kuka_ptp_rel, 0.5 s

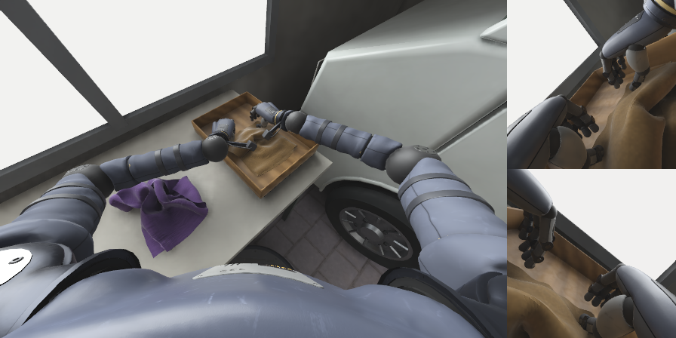R joints 65 25 -85 77 32 -17 41, 673 25 31, 36 34 -87, 64 59 50, 19, tips 15 30 124, 21 64 126, 4 64 126, -12 65 122, -28 67 109. L joints 50 38 -74 112 -1 -74 79, 583 118 31, 40 2 -91, -91 -3 -40, 20, tips 15 -30 124, 21 -64 125, 4 -65 125, -13 -64 122, -28 -67 109. Torso joints 619. Base. Head 3 58. Camera 118 3 536, 53 3 -85, 6 -100 0

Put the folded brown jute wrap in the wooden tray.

R: PTP_REL {A1 4.73, A2 -8.18, A3 -5.87, A4 -12.60, A5 7.14, A6 4.98, A7 -1.75}
R: GRIP(20.6)
R: SET_thumb({thumb_x -0.1, thumb_y -1.5, thumb_z 0.6})
L: PTP_REL {A1 0.98, A2 2.53, A3 1.75, A4 -4.68, A5 2.81, A6 6.87, A7 -1.93}
L: GRIP(20.3)
